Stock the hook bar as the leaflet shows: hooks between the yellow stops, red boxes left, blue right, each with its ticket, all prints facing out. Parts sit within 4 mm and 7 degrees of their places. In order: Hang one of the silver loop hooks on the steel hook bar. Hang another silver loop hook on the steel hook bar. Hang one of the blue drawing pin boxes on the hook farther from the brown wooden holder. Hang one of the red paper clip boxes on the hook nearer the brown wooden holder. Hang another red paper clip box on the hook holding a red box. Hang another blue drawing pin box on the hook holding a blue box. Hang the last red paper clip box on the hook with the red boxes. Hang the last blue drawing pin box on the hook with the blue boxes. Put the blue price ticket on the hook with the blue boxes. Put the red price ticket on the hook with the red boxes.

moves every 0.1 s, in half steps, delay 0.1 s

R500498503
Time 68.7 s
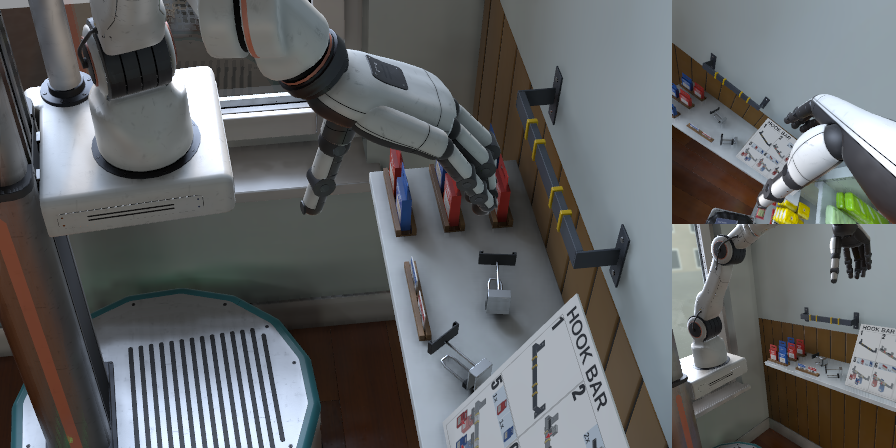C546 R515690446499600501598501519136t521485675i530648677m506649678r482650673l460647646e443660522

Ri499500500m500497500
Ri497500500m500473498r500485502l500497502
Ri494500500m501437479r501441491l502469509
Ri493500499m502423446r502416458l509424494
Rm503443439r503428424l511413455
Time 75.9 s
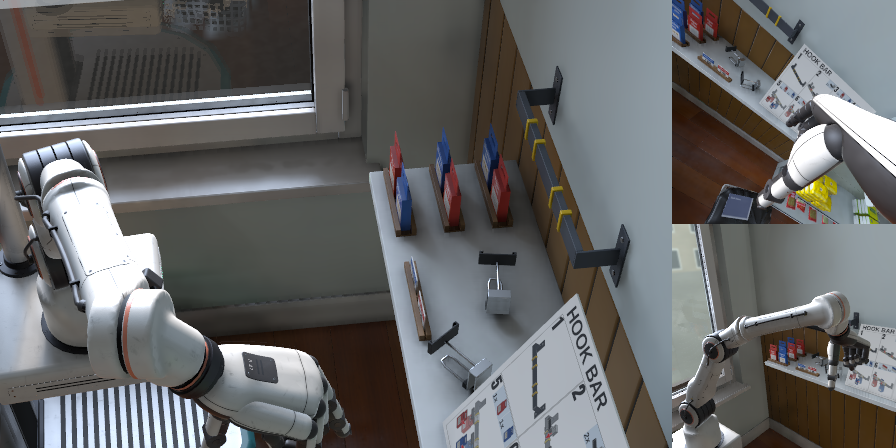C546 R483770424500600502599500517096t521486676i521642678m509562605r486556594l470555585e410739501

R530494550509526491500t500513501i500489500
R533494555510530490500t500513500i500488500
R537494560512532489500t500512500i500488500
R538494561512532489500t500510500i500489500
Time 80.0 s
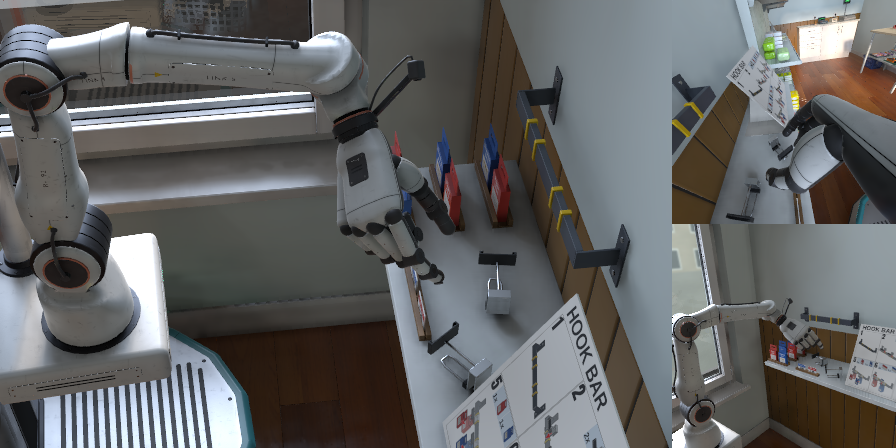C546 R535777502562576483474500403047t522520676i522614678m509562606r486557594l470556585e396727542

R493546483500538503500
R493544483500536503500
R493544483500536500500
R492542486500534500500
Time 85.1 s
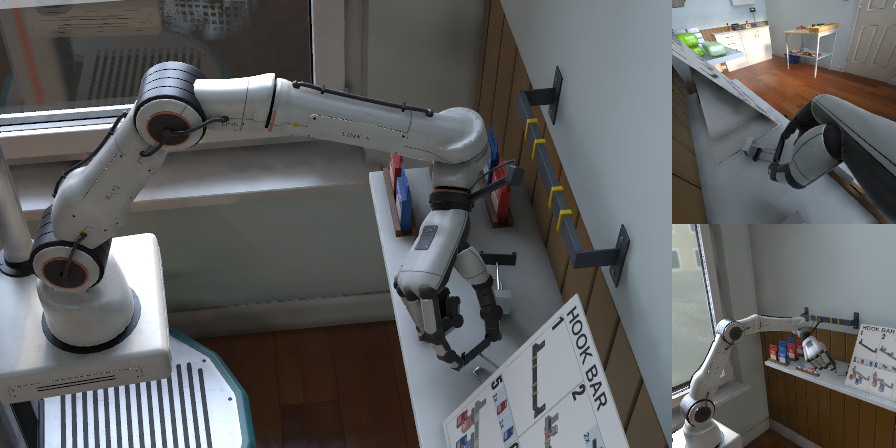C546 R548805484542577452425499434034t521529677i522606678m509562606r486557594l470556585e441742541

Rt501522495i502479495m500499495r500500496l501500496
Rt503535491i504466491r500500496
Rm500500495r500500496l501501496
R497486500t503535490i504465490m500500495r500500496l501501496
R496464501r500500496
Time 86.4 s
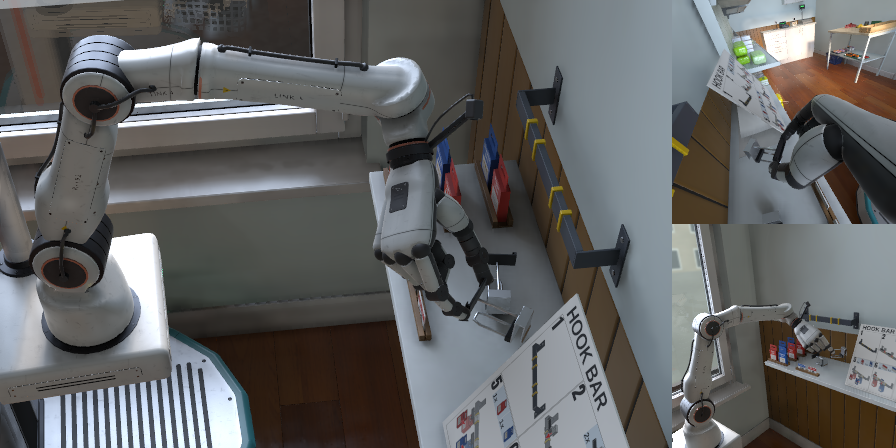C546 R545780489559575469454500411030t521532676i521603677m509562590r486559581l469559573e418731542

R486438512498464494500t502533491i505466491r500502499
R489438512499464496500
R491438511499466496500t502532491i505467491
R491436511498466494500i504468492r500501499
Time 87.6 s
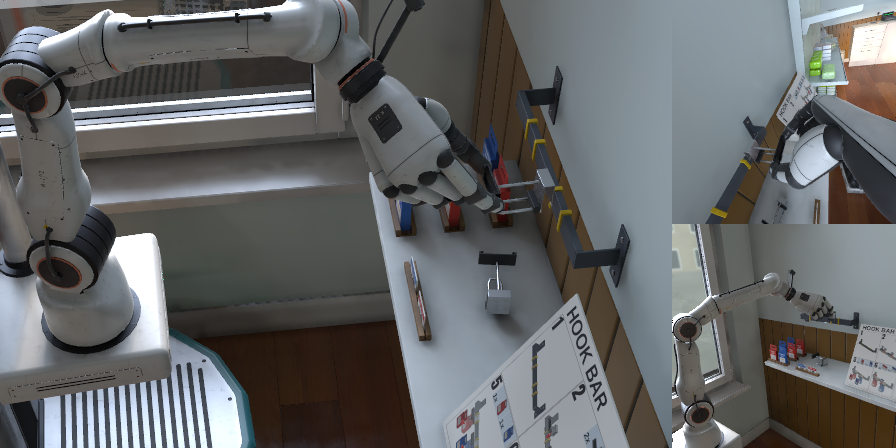C546 R548738498571570508512499401031t520532676i521603678m509564589r486561579l469560572e397727541

R502496499
Rt503529493i504470493
hold
hold
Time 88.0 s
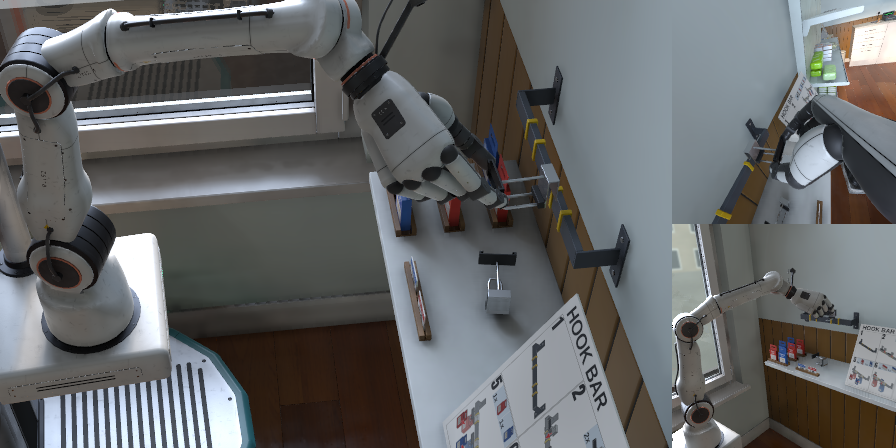C546 R549737498571570509512500401031t520532676i521603678m509564589r486561579l469560572e398727541

Ri504471493
Rt503528493i503472493
Rt503527493i503473493
hold
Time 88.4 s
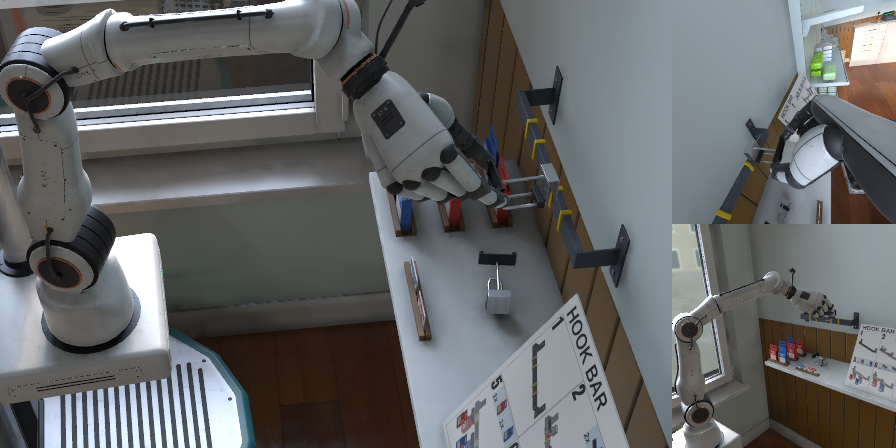C546 R549737498571569509512500401031t520532676i521603678m509564589r486561579l469560572e398727541

Ri504474494
hold
Rt503528493i503472493
R504500502500502500500t503529492i503471492
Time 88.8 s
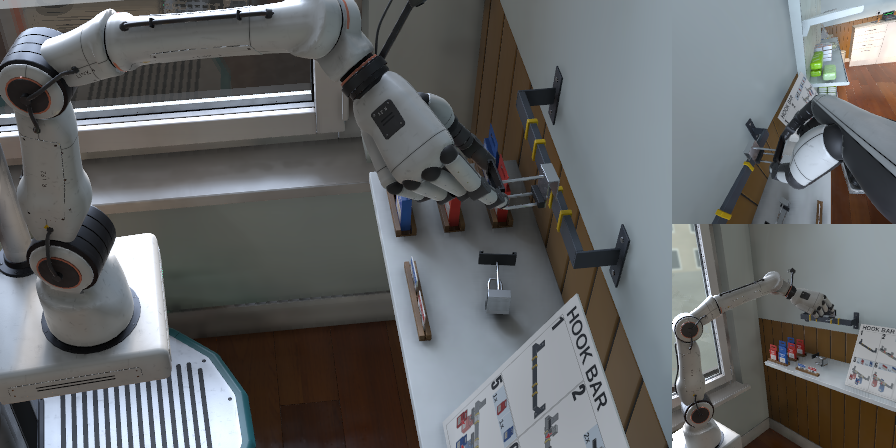C546 R549737498571569509512500401031t520532676i522603678m509564589r486561579l469560572e398727541

R512500504500508500500
R518504505500508500500
R518506505500504500500
R514508502t504531492i504471492
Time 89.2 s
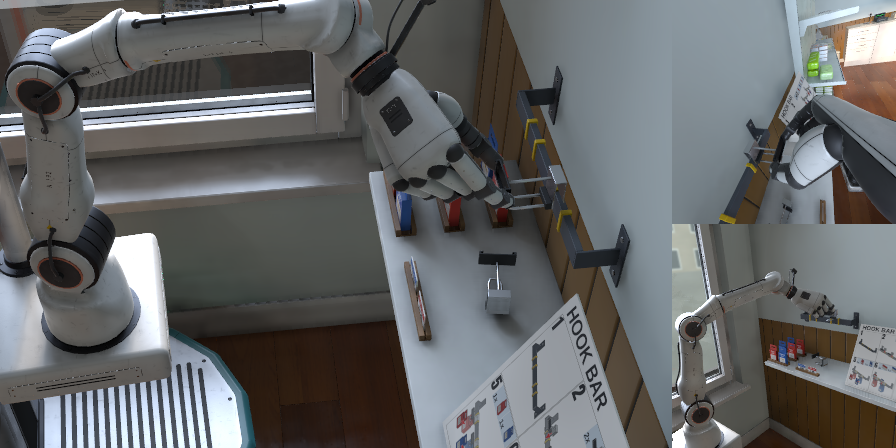C546 R552738498571570505508499400031t520531676i521603678m509564589r486561579l469560572e401727541

R511506502
R507508500
R503508500i503469492
R498508501t503532492
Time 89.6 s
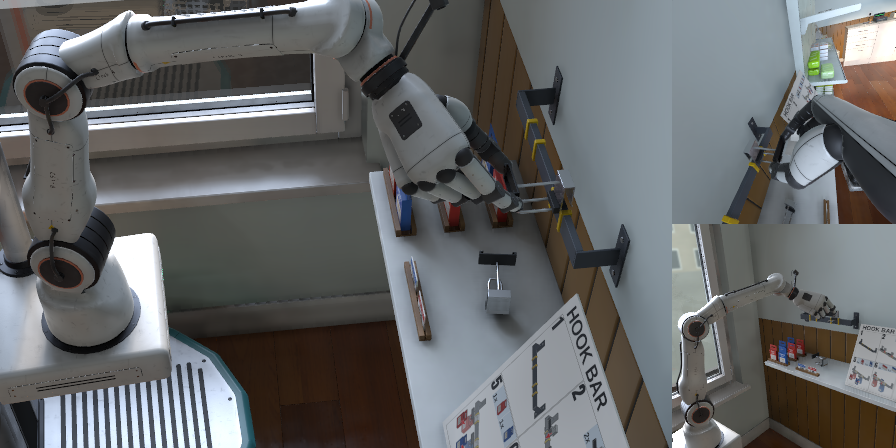C546 R554740499571570505508500400031t521531676i522603678m509564589r486561579l469560572e403727540

hold
hold
Rt503530492i505471492
hold
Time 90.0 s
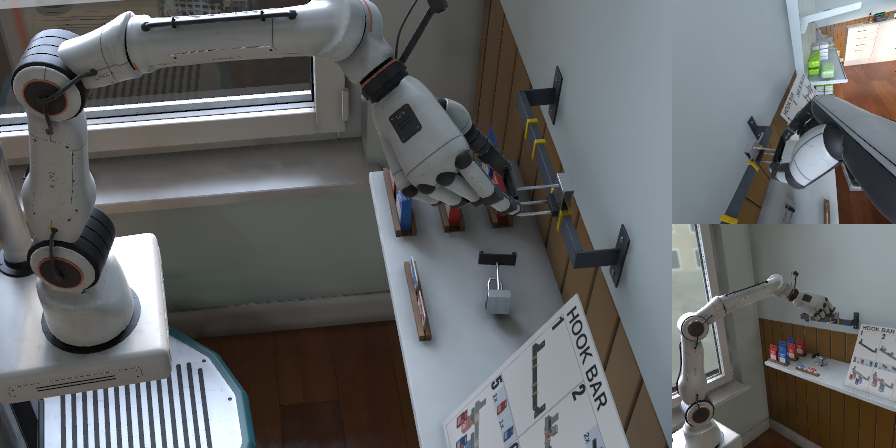C546 R554741499572570505508499400031t521531676i520603678m509564589r486561579l469560572e403727541

Rt502529493i504472493
Rt503530492
Rt503532492i504470492
hold
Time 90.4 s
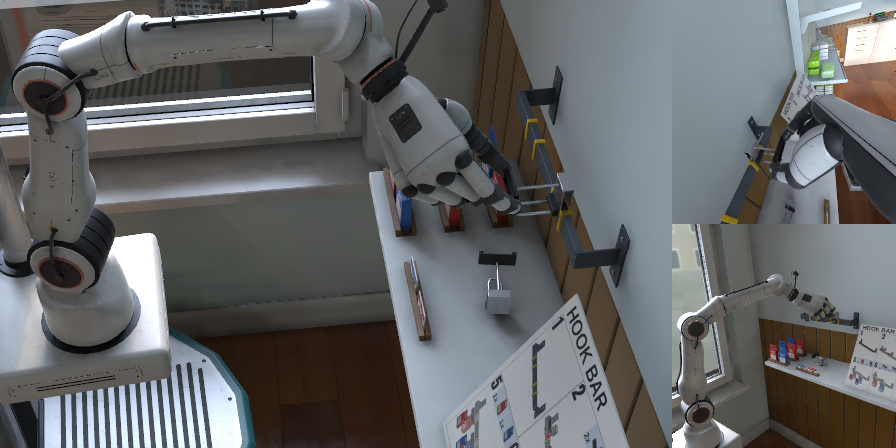C546 R554741499572570505508499400031t521531676i521603678m509564589r486561579l469560572e403727541

hold
R499506498503500500500
R500514497
R502522499
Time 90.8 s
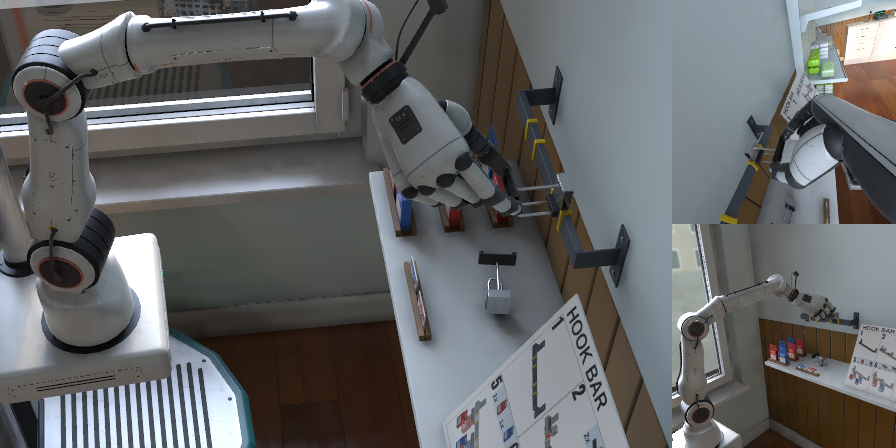C546 R554742499571570506508501400031t521531676i522603678m509564589r486561579l469560572e403727541

R500526500
R498528501
R498526501
R498518501
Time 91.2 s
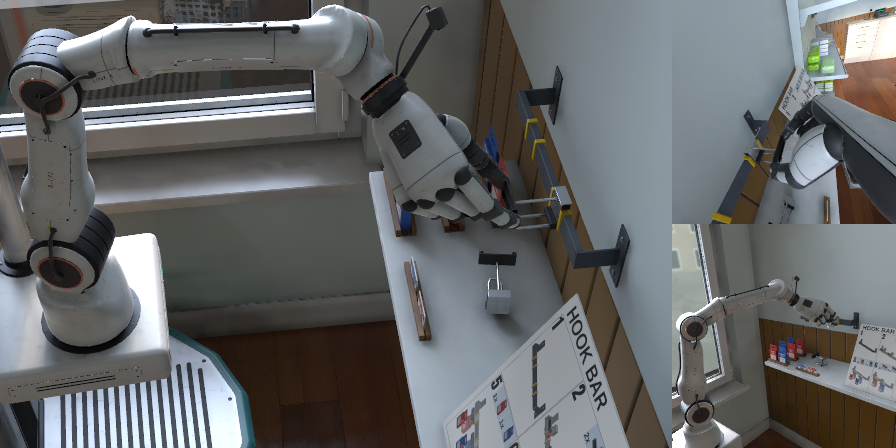C546 R554748499571570506508501400031t521531676i522603678m509564589r486561579l469560572e402727541

R500512500
hold
hold
hold
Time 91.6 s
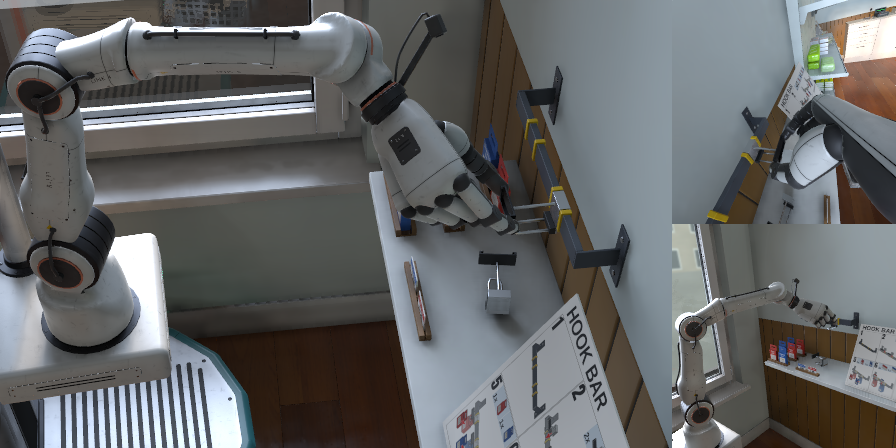C546 R554750499571570506508501400031t521531676i522603678m509564589r486561579l469560572e401727541

Rt502517497i501484497
Rt501500500i500499500
Rt500499500i500501500
Rt500499500i501502500
Rt500499500i500502500
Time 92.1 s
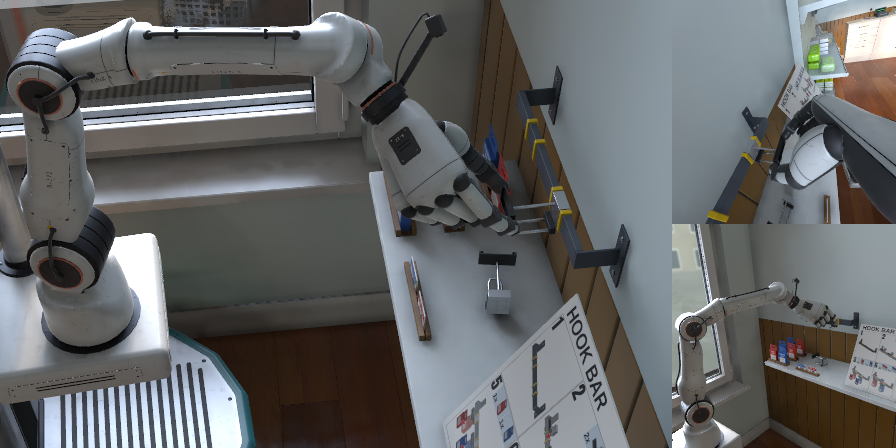C546 R554750499571570506508501400034t521529677i522605678m509564589r486561579l469560572e401727541

Rt500498500i500502500
Rt501493500i500506500m500499506r500497504l501497503
Ri500505500m500499508r500496505l500498504
Rt500496500i499502500m500499508r500497510l501497508
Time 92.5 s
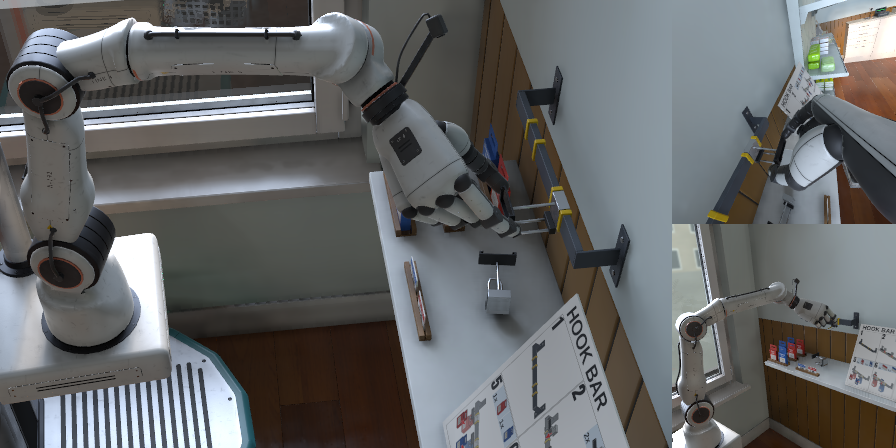C546 R555750499571570506508501400040t521525677i522609678m509563592r486559581l469558574e401727541

Rt500499500i499500500m500500509l500500505
R494498499m500500508r500499505l501499503
R486498498m500500507r500500503l501500502
R479498498r500500503l501500502
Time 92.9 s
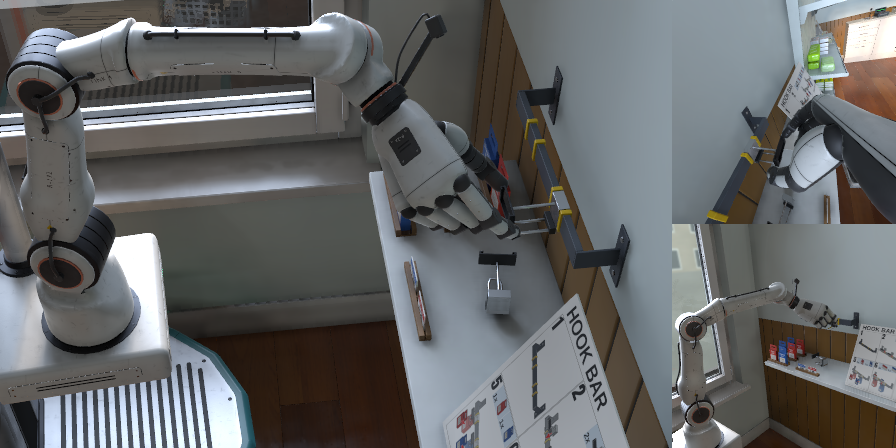C546 R554750498571570506508501400043t521522677i521610678m509562603r486557590l469556580e401727541

R477498499r500500503l500500502
R479500498l500500503
R481500497
R482498498r500500501
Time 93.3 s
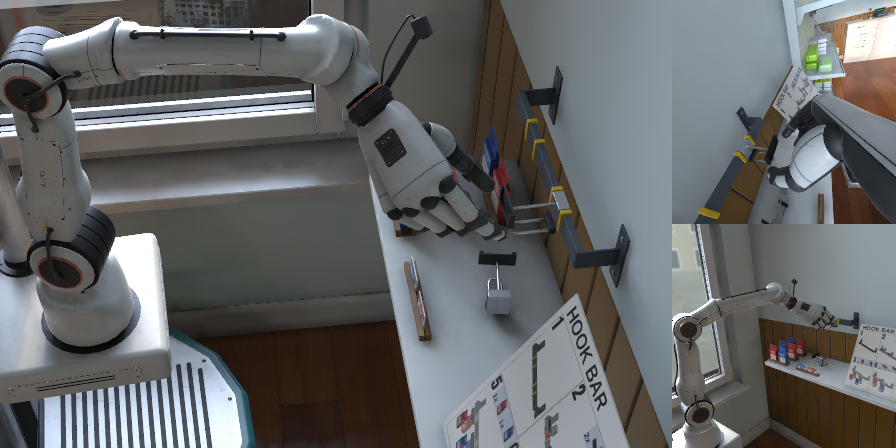C546 R549750498572570506508501400043t521522677i521610678m509562605r486557593l469556583e397727541

R480498499l501499501
R484498499
R492498499
hold
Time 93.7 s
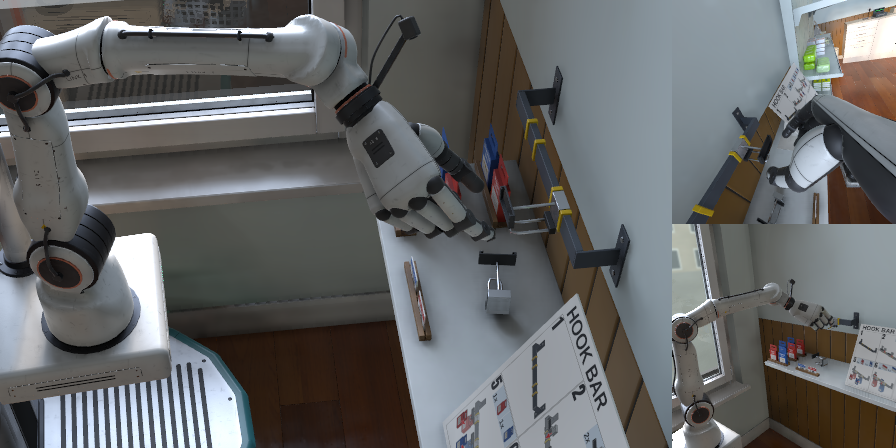C546 R546750498572570506508501400043t521522677i521610678m509562605r486557594l470555585e393726542

hold
R501520504499502506500t500504500i500497500
R504542509499504508500t500506500i500495500
R508564514500504510500t500506500
R508576514501504512500t500505500i500495500
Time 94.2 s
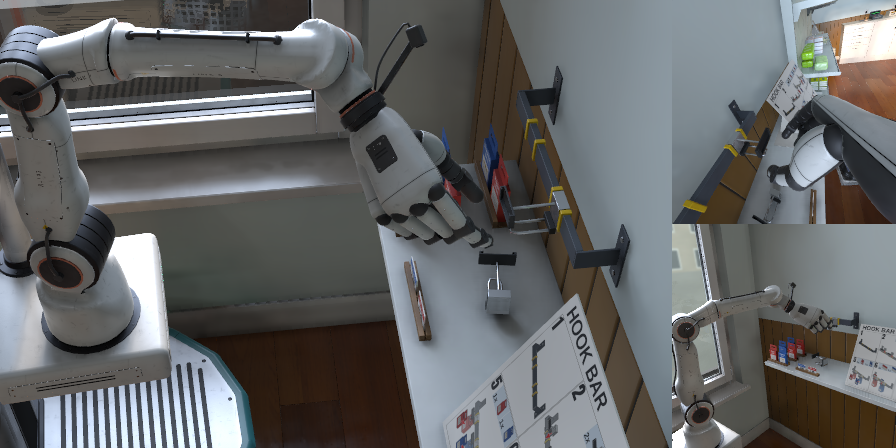C546 R546756499569573504506500400037t521526677i521607678m509562605r486557594l470555585e394726542

R507588517500506514500
R508592519500508517500t501514498i501486498m500500497r500501497l500501498
R509598520500506517500t500502500i500498500m500499500r499500500l500501500
R511596519499506516500t501512498i501489498m500500498r500500498l500500498
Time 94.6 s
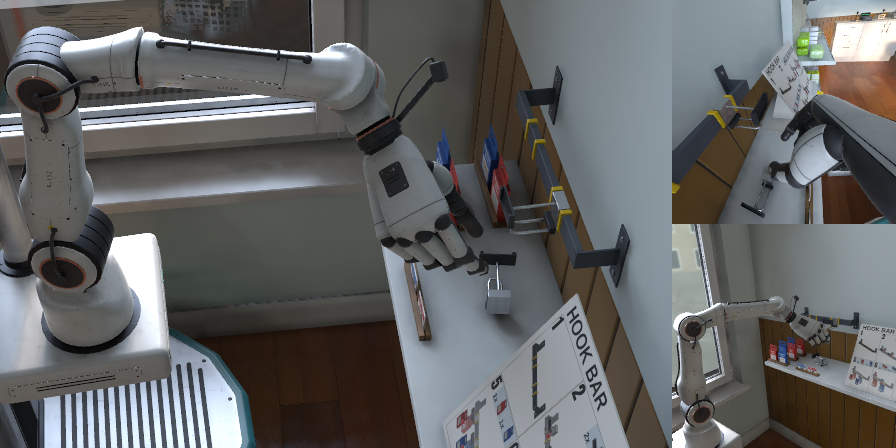C546 R548777503560580501501501400023t522535676i522598677m509562604r486557592l470556584e400727541

R508588519500506514500t499494501i499506501m500500502r500500502l500499501
R506576515500506514500r500500501
R505560511501504512500i499507501
R504546509500502507500t500497500
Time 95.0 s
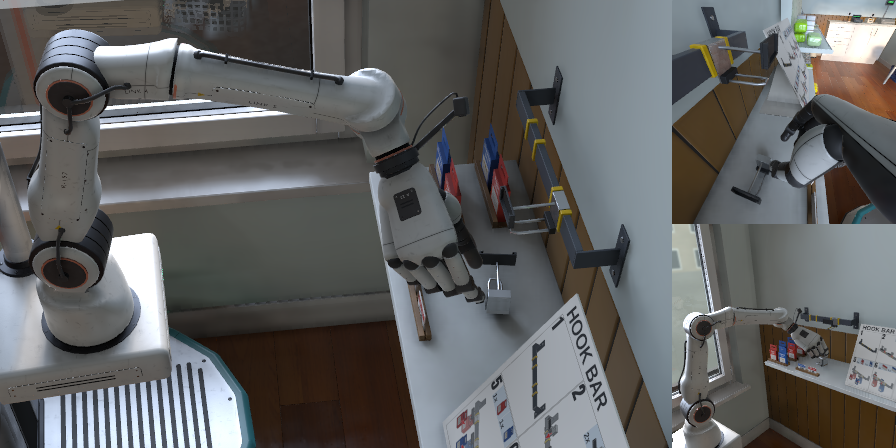C546 R549796506551586498497500400028t521533676i522601678m509562605r486557594l469555584e409728542

R501522504501502504500
hold
hold
hold
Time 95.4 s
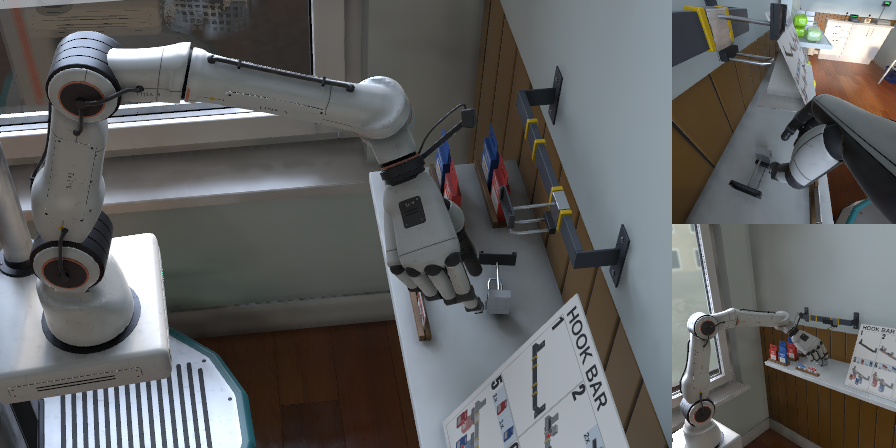C546 R549800507548587498495500400030t521531676i522602678m509562605r486557594l469555584e413729542

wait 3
R509512503499500498500t500505500i500495500
R517524507i500490500
R521530505
R518526502499500498500t500504500i499495500
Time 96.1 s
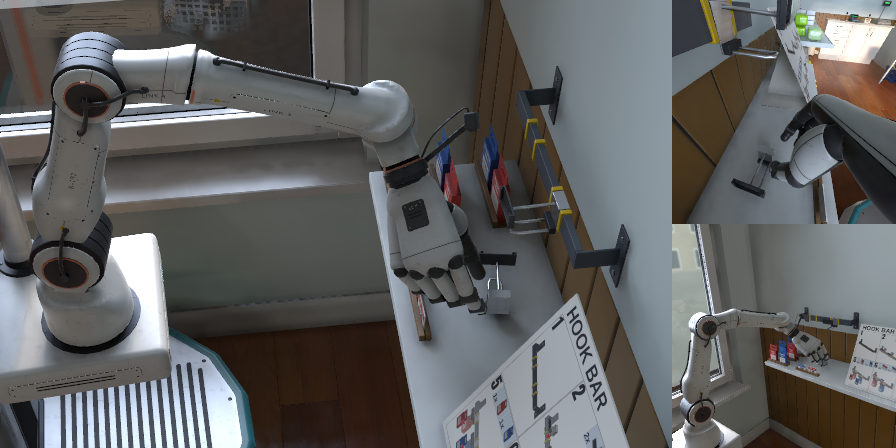C546 R551803508549587498495500400024t521534676i522598678m509562605r486557594l469555584e416730542

R516528501i499498500
R512524499t500503500i500499500
R506512498t500499500
Rt500505499i501493498m500500499r500500499l501501499
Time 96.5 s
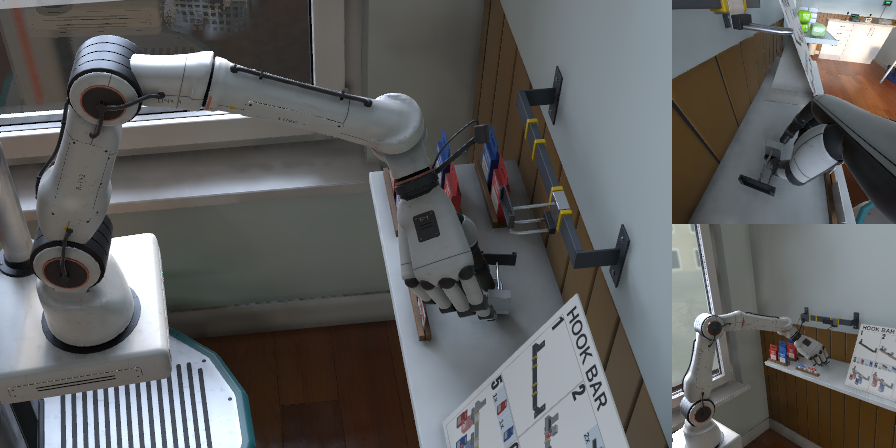C546 R555809508549587497495499400018t521538676i521593678m509562605r486557594l469555584e420731542

Rt500501500i500499500m499500500r500501500l501500500
Rt500504499i500496499
Rt501510498i501491498m500500496r500501497l500500497
Rt500500501i499502501m500500501r500499500l500500501
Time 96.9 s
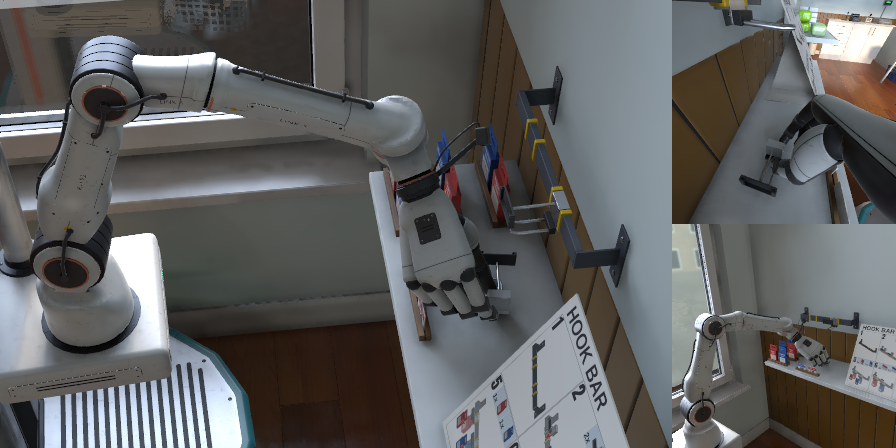C546 R556810508549587497495499400014t521540676i522590678m508562605r486557594l470555584e421731542

Rt500501500i500499500m500500501r500499500l501500500
Rt499495502i499507502r500500502l500500502
hold
Rm499500501
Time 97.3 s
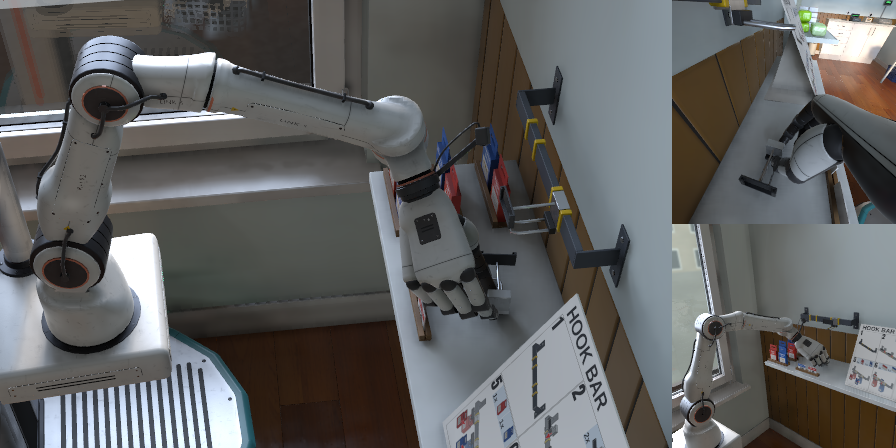C546 R556810508549587497495499400011t522543676i522588678m509562605r486557593l470555584e421731542

Rt500504500i501497500
Rt500507500i501494500
Ri501494500
Rt500506500i501494500
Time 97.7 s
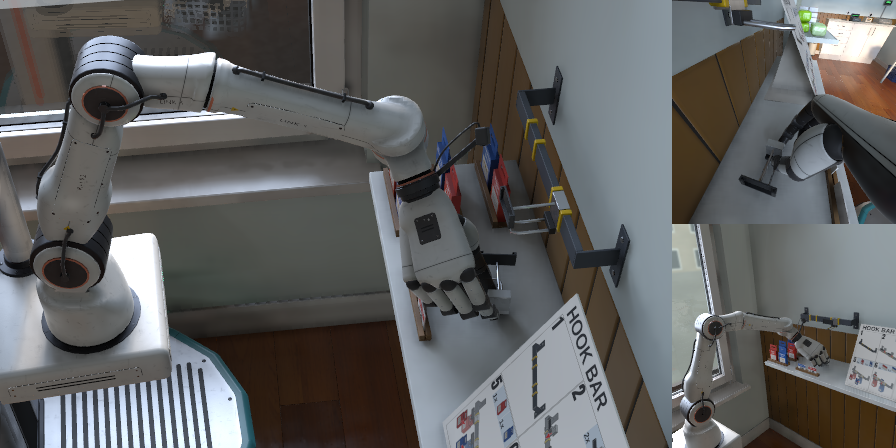C546 R556810508549587497495499400007t521546677i523587679m508562606r486557594l469555585e421731542

Rt500502500i500497500
Rt500505499i500495499m500500499r500500499l501500499
Rt501508497i501492497m500500496r500500496l501501496
Rt501510497i501490497m500499495
R500496500i501491497m501500495r500500496l501501496
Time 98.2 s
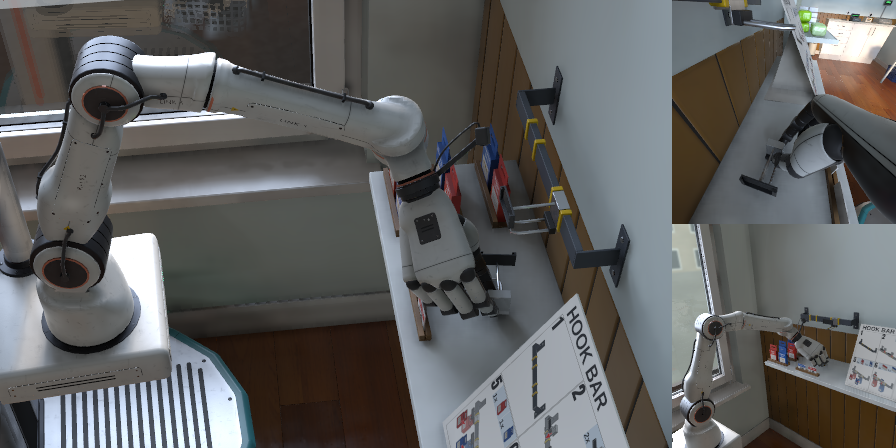C546 R556810508549587497495499400001t521550677i523582678m508562605r486557592l470556583e421731542

R499484498500498500500t501510497i500491497m501500495r500500496l501501497
R500470497500494500500m501500495r500500496l501501497
R503472493500486500500m500500496r500501496l500501497
R505482489500476500500m500500496r500501496l500501497
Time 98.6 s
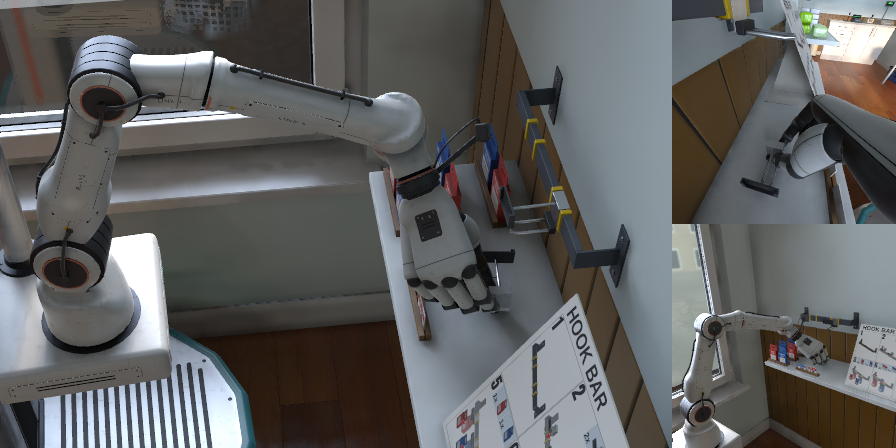C546 R556807508549587498497499400000t521550676i523581678m509562598r486557587l470557579e420731542

R506492484500470500500m500500496r500501496l500501497
R506494484500468497500
R507494483500466497500m500500496r499501497l500501497
R507496483500466500500
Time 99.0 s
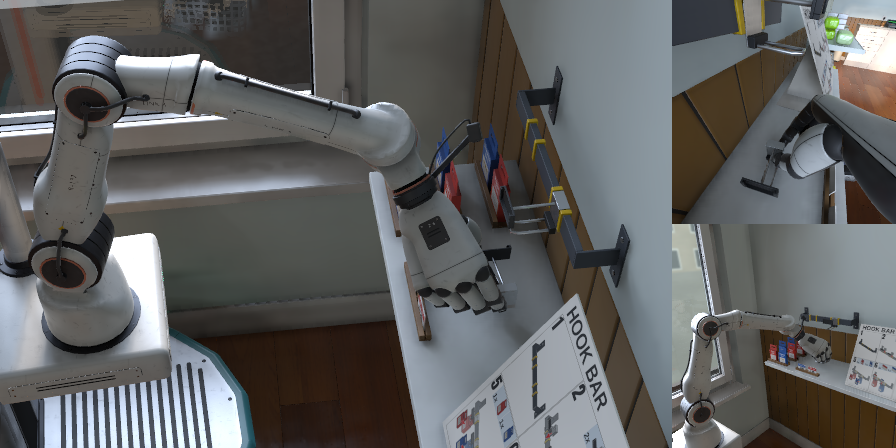C546 R558805506548587508519499402000t521550676i523581678m509562594r486558583l470558575e415730540

R510496483500466500500m500501497r499502498
R510496483500464497500
R510496483500464497500m500502498r500502499
R509496481500466497500
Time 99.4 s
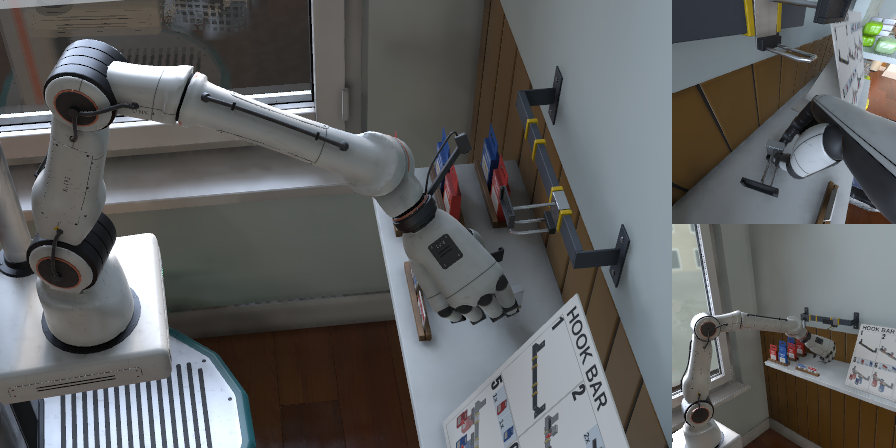C546 R560805503544587521544500410001t521550676i523581678m509563590r486560580l469559573e414730537

R510498483500468497500
R509500484499468498500
R509500484499470498500
R508502487500472497500
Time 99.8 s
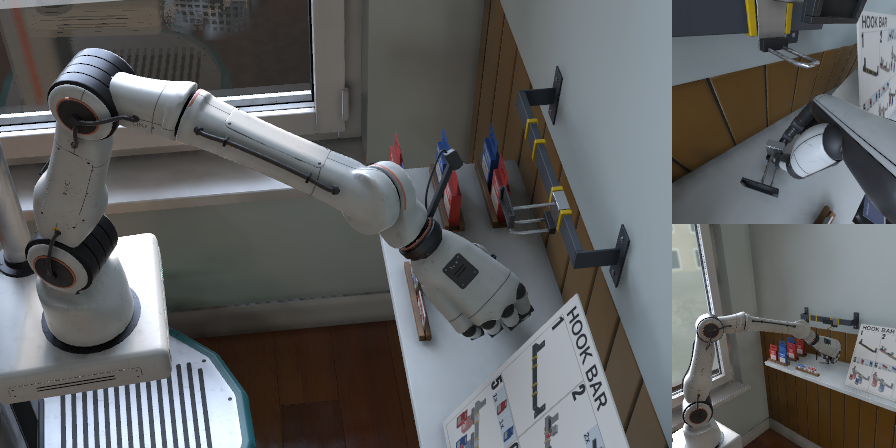C546 R562805500537588531565499424002t521550676i523582678m509564589r486561580l469559573e417731534

R508508490502476499500
R506512491502482499500
R502518496
R499520498500498497500
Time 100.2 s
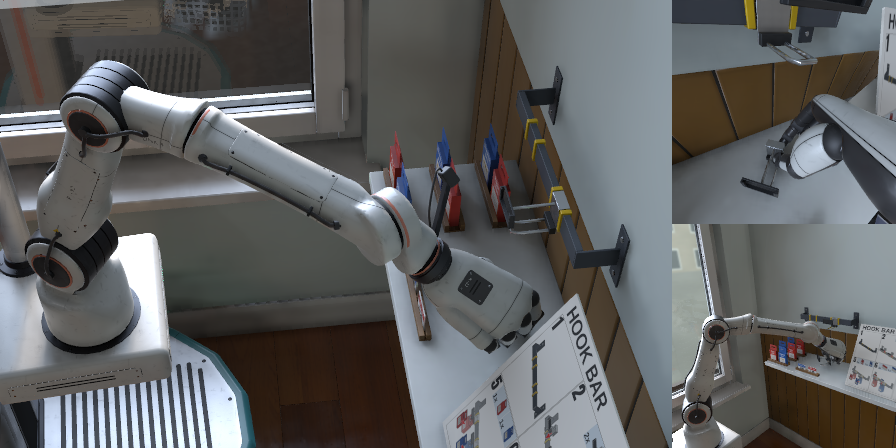C546 R564807498531587538578500437002t521550676i523582678m509564589r486561580l469559573e422733530

R498514501
hold
R497500500
hold
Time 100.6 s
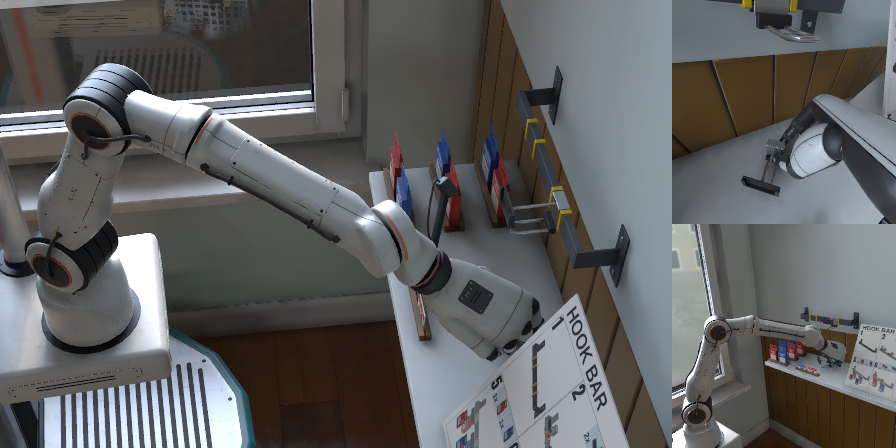C546 R564810498531587538579499438001t521551676i523582678m509564589r486561580l469559573e422733529

R498500501t501508498i502492498
Rt500503499i500497499
R498498501t500499500i500501500
R497498500
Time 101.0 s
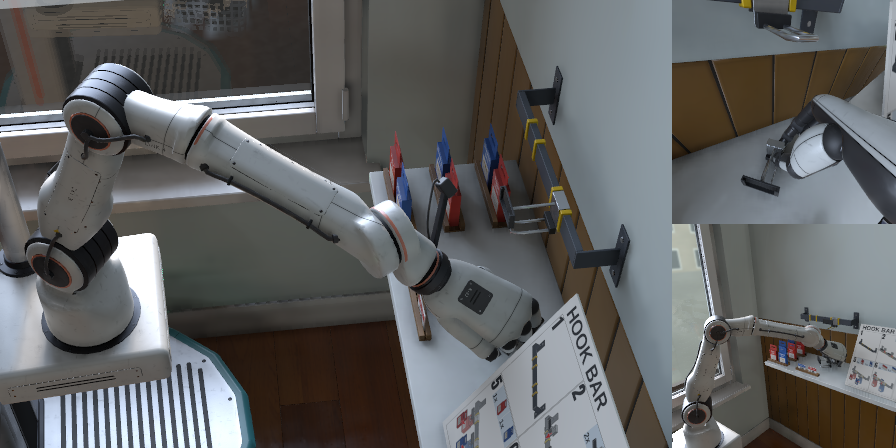C546 R564810498531587538578499438002t521551676i523582678m509564589r486561580l469559573e422733529

R497496500t500498500i500502500
Rt500498500i499502500
R497494500t500495500i499505500m500500501r500500501l500500501
R493482493t500490500i499510500m500501505r500498506l500500504
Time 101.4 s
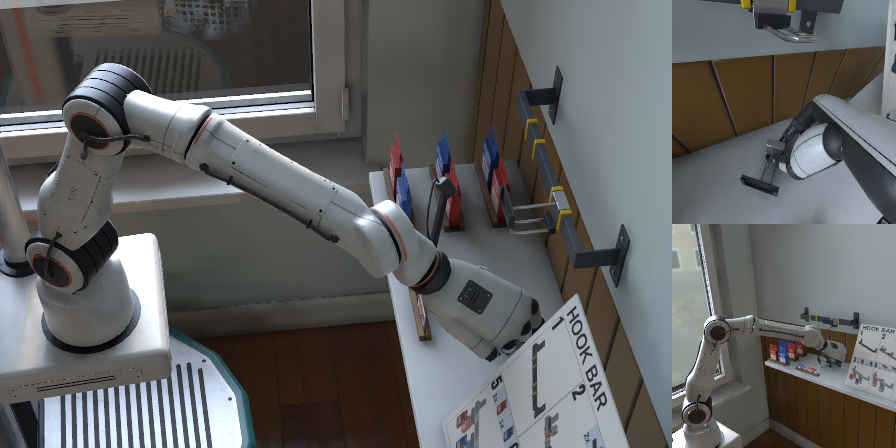C546 R564810498531587538579499438005t521548676i523584678m509564589r486561580l469559573e422733529

R485466486t500485500i499515500m500498509r500498505l500499505
R477456484502510499500t500483500i499518500m500498511r500498509l501498505
R469456487500522497500t501482500i500518500m499499506l500499504
R465464492500530497500t501486500i500513500m499500503r500499507l501497505
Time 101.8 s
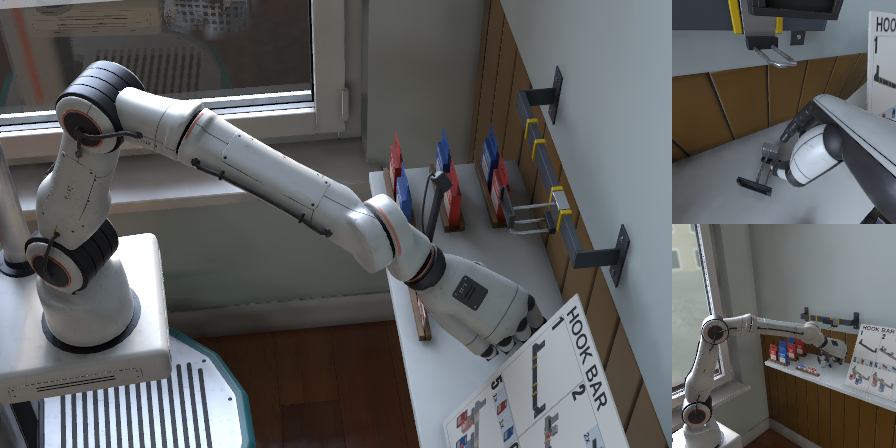C546 R561804495533587538577499436026t521533676i521600678m509563598r486558586l469558578e419732530

R467476498500534497500m500499505r500500503l501498504
R470482502499534496500i500503500m500499505r500500503l501498504
R472484502499534496500r500500501
R472484502500534497500
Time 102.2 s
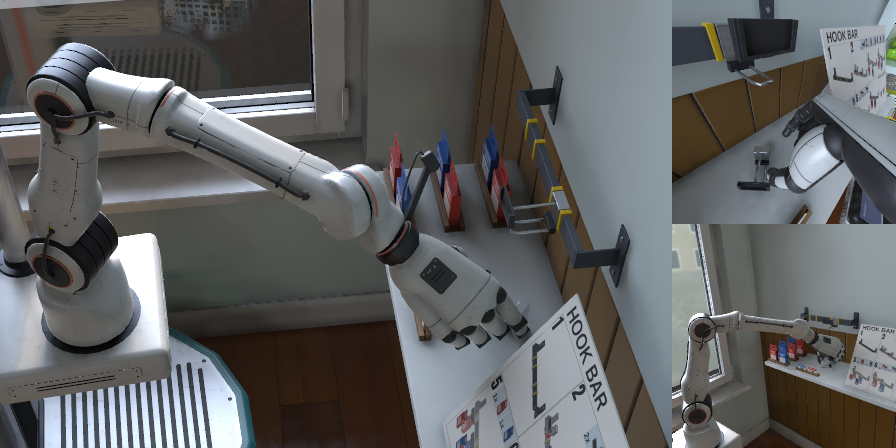C546 R555798493544585529559497419046t522520676i521612678m509562604r486558593l470555583e409728535

R473486504500534497500
R474486508500536497500
R476488512500536497500
R478490513499536496500
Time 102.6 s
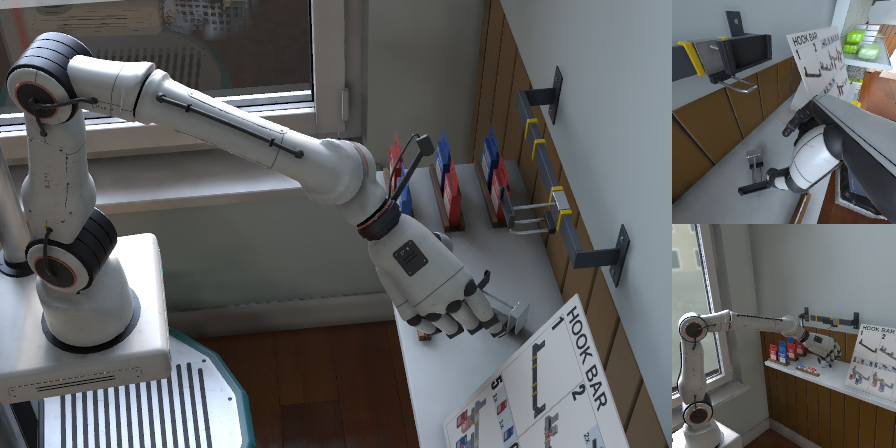C546 R550795493553583517535496406047t522519676i521613678m509562605r486558593l470555584e402727539

R481494518500538497500
R486496522500538497500
R489498527500536497500
R493502532499536496500
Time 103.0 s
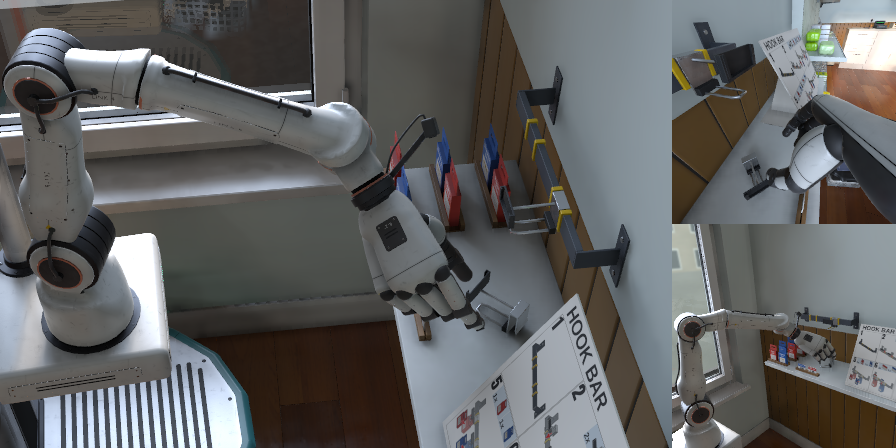C546 R546793496558581501507496400047t522519676i521613678m509562605r486558593l470555584e400727541

R496506539500536497500
R499510544502538496500
R502510545502538496500
R503512547500536497500
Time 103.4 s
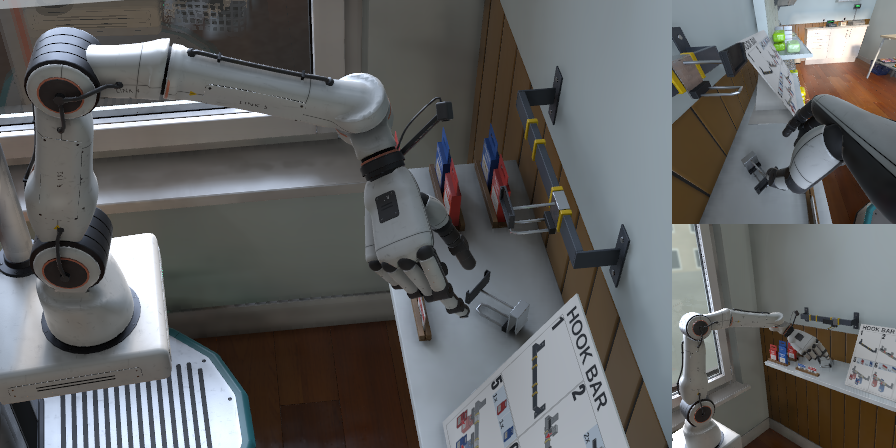C546 R544793503559579484479496402047t522519676i521613678m509562605r486558593l470555584e408728543

R504512548500536497500
R503512547502536496500
R503510542502532496500
R502508535500528497500
